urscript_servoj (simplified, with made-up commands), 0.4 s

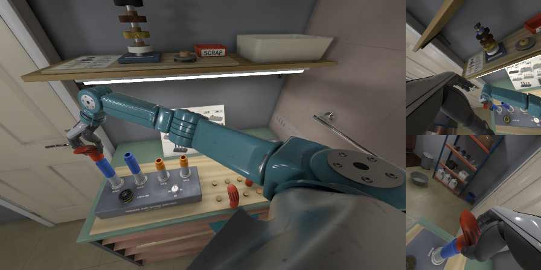R joints 79 1 -57 45 67 -67 -14, 618 16 312, -2 2 -100, 65 76 0, 32, tips 15 21 124, 21 69 125, 4 67 125. L joints 147 -19 -80 27 -86 107 -132, 402 -79 731, 0 0 -100, -100 0 0, 96, tips 15 12 123, 21 -106 124, 4 -106 125. Torso joints 462. Base. Camera 90 -57 679, 57 -51 -64, -67 -74 0
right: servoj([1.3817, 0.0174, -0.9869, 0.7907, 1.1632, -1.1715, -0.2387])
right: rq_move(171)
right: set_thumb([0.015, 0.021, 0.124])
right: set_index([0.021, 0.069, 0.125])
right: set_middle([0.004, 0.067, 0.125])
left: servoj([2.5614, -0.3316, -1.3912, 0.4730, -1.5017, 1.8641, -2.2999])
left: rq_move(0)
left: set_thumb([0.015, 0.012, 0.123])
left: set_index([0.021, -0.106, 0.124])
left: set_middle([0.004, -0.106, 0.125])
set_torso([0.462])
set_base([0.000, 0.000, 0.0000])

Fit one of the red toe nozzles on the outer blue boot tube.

right: servoj([1.3586, 0.0161, -0.9902, 0.7847, 1.1552, -1.1490, -0.2492])
right: rq_move(210)
right: set_thumb([0.018, 0.051, 0.115])
right: set_index([0.020, 0.049, 0.119])
right: set_middle([0.005, 0.057, 0.121])
left: servoj([2.5611, -0.3336, -1.3917, 0.4689, -1.5021, 1.8636, -2.3023])
set_base([0.000, 0.000, -0.0001])
